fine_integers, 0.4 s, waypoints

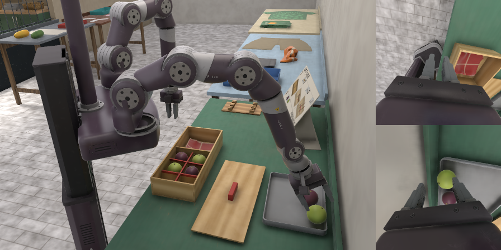R 567 -407 102, 44 -17 -88, -82 33 -47, 68. L 300 309 140, 0 0 -100, 80 -60 0, 22. Base. Camera -51 -1064 809, 26 85 -46, 95 -32 -4
56691,-40686,10248,-15732,23282,-5771,6757,29995,30919,14016,-28100,-13983,60,2170,0,0,0

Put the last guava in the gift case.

56691,-39105,6748,-15768,23248,-5760,6757,30019,30933,14021,-28007,-14089,154,2171,3,-11,4
